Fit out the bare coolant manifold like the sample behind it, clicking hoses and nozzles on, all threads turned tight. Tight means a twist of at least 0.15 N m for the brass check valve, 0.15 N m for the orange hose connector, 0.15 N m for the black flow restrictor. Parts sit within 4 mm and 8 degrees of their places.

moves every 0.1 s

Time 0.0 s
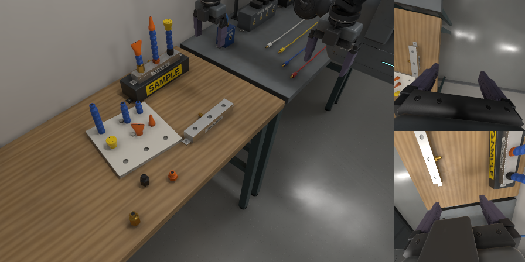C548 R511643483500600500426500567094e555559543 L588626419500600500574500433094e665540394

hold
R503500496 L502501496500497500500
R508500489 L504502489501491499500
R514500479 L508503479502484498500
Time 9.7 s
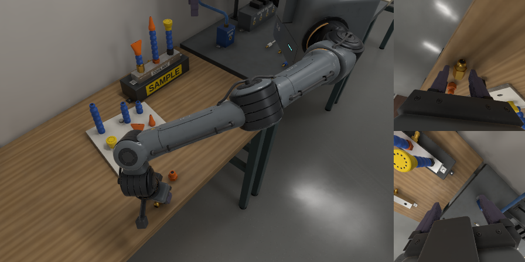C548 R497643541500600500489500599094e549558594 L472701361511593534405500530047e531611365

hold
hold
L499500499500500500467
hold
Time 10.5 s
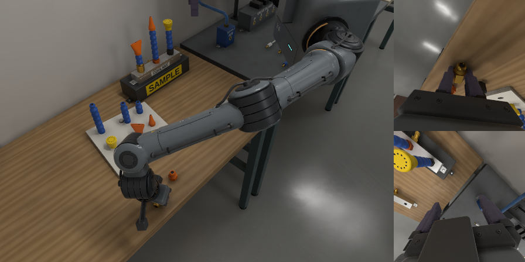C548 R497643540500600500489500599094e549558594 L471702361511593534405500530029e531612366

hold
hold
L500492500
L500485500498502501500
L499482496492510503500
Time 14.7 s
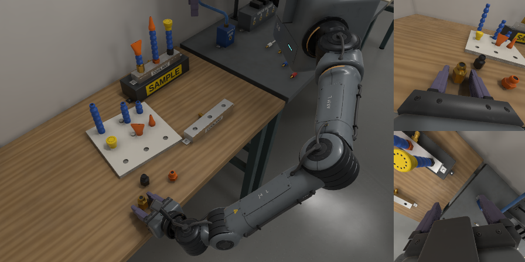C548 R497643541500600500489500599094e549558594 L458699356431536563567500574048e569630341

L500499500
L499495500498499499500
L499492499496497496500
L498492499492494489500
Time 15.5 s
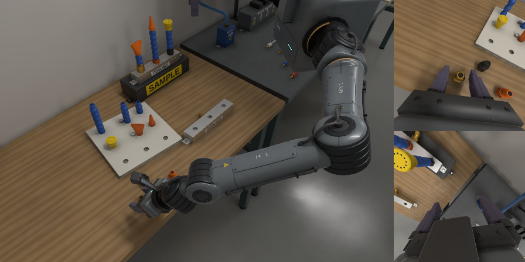C548 R497643540500600500489500599094e549558594 L458693355445577531548499587048e569614340

L502488497482484464500e447471524
L502488499485484465500e433473537
L502488501488485468500e430476548
L503491502492488473496
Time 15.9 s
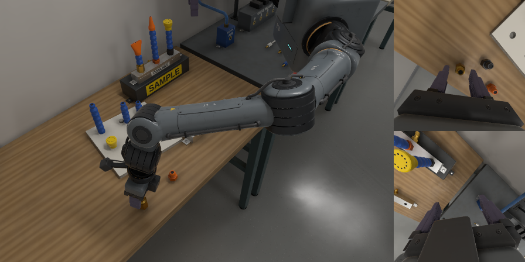C548 R497643540500600500489500599094e549557594 L459688354486599504527500596048e544602354

L502493502495492482500
L501497502498495490500
L500500502499498495500
hold
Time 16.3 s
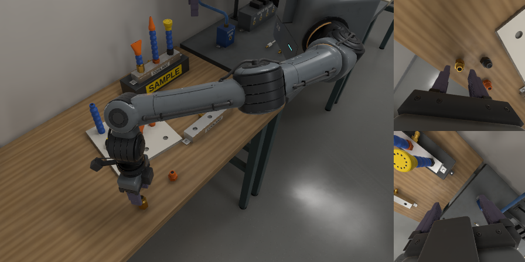C548 R497643540500600500489500599094e549557594 L459686355500600500521500598044e531601367

L500500501500500499500
L500500500
hold
hold
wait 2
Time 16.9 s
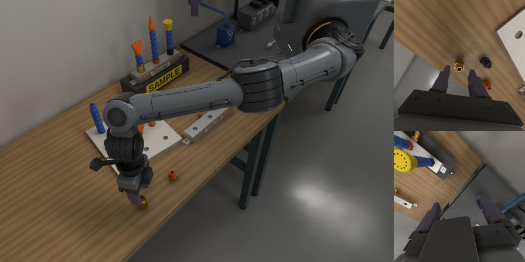C548 R497643540500600500489500599094e549558594 L459686355500600500521500598044e531601368

L500510500
L500520500500499500500
L501525500
L500526500
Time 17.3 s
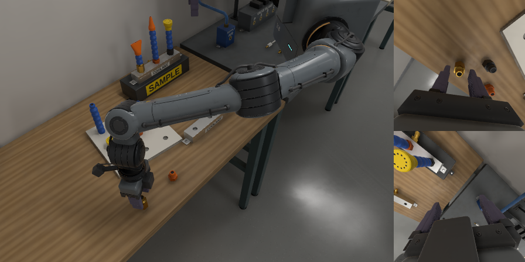C548 R497643541500600500489500599094e549558594 L459693355500600500520500598044e530605368

L500523499
L500517500
L499509500
hold
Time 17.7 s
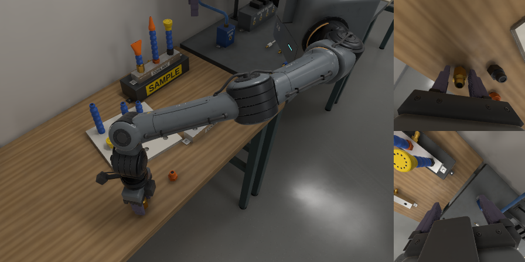C548 R497643541500600500489500599094e549558594 L459701355500600500520500598044e529609368

hold
L500499500500500500470
hold
hold
hold
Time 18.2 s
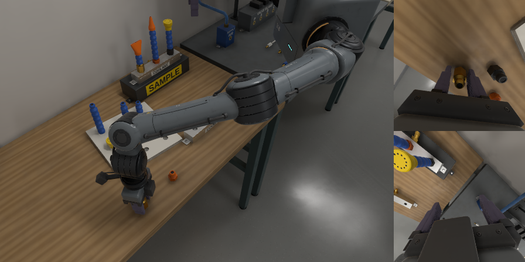C548 R497643540500600500489500599094e549558594 L459701355500600500520500598031e529609368

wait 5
Le501492501
Le500487502
Le500481504
Le499475507
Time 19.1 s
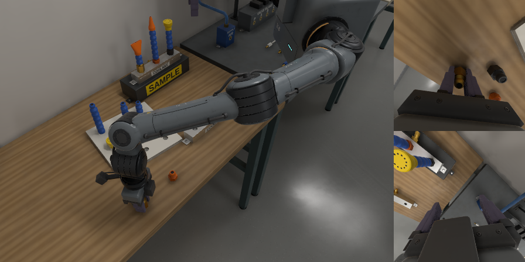C548 R497643540500600500489500599094e549558594 L459701355500600500520500598026e529609368

hold
hold
hold
hold
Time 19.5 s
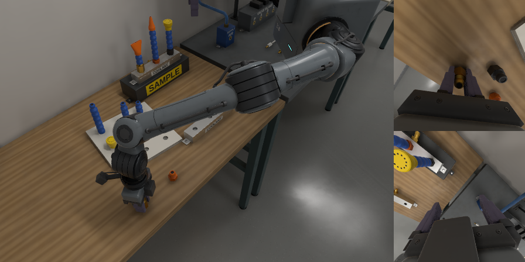C548 R497643540500600500489500599094e549558594 L459701355500600500520500598026e529603370

L500493500
L501485502500499500500
L504477507500493500500
L508472515500484500500
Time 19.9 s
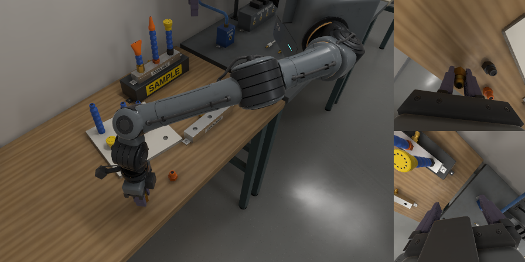C548 R497643541500600500489500599094e549558594 L460695356500600500516500599026e531599368

L514473527500471500500
L520478538500459500500
L523484543500455499500
L523489544501454499500
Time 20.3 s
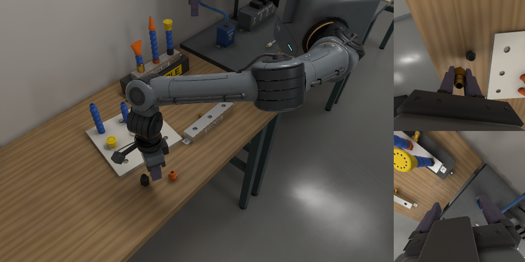C548 R497643540500600500489500599094e549558594 L470685374500600500453500588026e539594362

L522492544501454500500e509499492
L523495544501453500500e506500495
L523497545501453499500e502503497
L524499544501453499500e499505499
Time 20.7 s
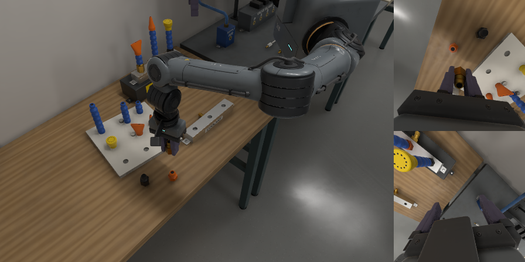C548 R497643540500600500489500599094e549558594 L480682394500600500406500535026e542595359

L523500544500453500500e496504502
L523502544500453499500e493502505
L522504543501454499500e490499509
L521505541501456500500e490496511
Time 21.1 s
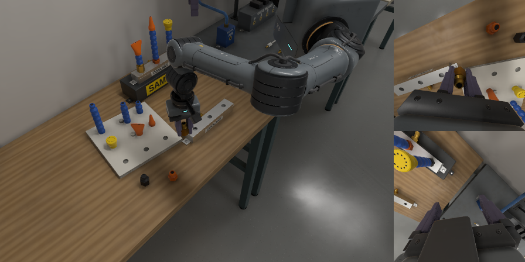C548 R497643541500600500489500599094e549557594 L490684413500600499406499465026e539595361

L519506537501461500500e490489514
L516507531501467500500e490487516
L511507521500477500500e492494510
L506507511500487499500e494502505
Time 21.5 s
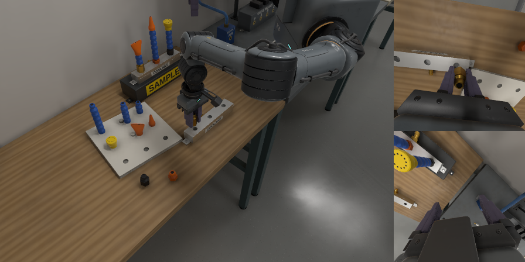C548 R497643541500600500489500599094e549558594 L497687425499600499430499429026e535592367

L503504505501493499500e497502503
L501502502
hold
hold
L500500500
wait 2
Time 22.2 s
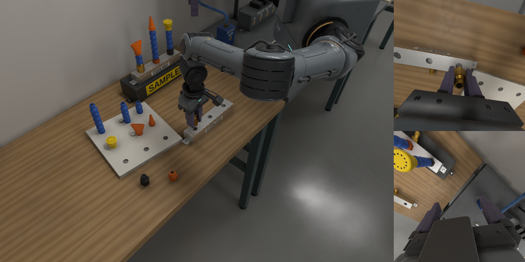C548 R497643540500600500489500599094e549558594 L497688425500600500433500426026e534592367

L501505500
L503510499
L502511499
L500509500
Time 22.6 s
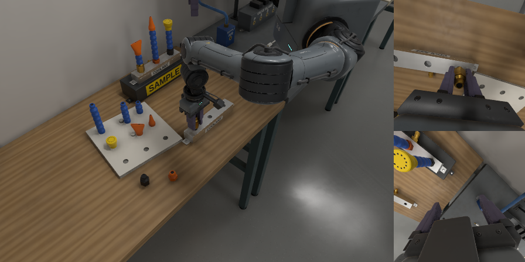C548 R497643541500600500489500599094e549558594 L498691425500600500432500426026e533594367

L500507500
L500505500
hold
hold
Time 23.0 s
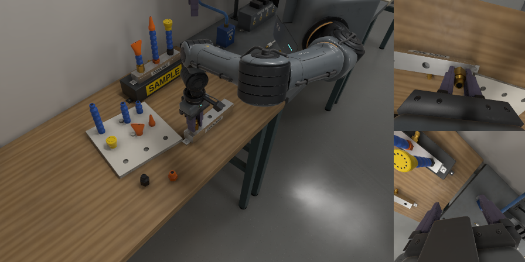C548 R497643540500600500489500599094e549558594 L498693425500600500432500426026e533595367

L500502500500523501500
L500502500500546501500e500494503
L500502500500554500500
L500502500500555500500
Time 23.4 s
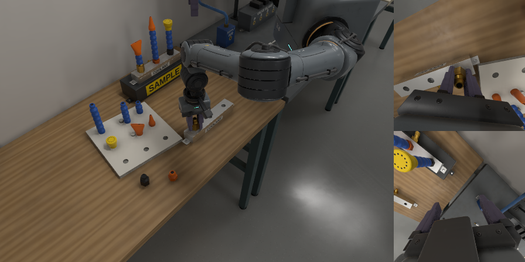C548 R497643540500600500489500599094e549557594 L498693425500600500401500483026e533593368

L500501500500555501500e500492505
L500501500500555500500
L500501500500554500500
L501501500500554501500e501492503
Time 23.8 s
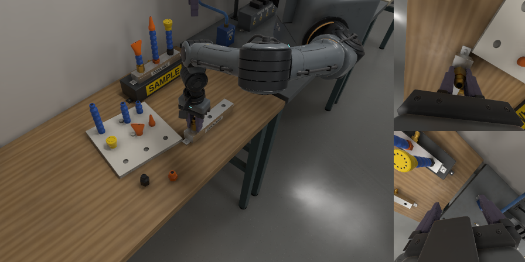C548 R497643540500600500489500599094e549558594 L498693425500600500422500562026e533590370

L501501500500555500500
L501501500500554500500
L501501500500554500500e500502499
L501501500500554500500
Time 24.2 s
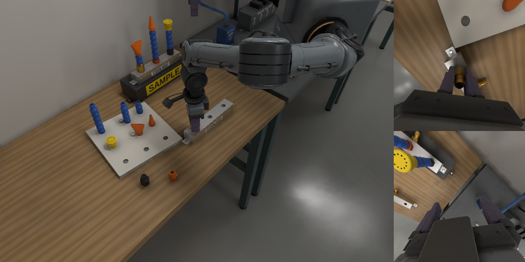C548 R497643541500600500489500599094e549558594 L497693425500600500494500600026e533588371

L501501500500554500500
L501501499500554500500e500502499
L501501499500554500500
L501501499500554500500
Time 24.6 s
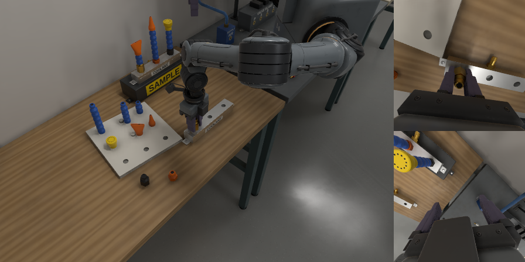C548 R497643541500600500489500599094e549558594 L497693426500600500570500571026e533588371

L501501499500554500500e500502499
L501501499500554500500
L501501499500554500500
L501501499500550500500e500499500
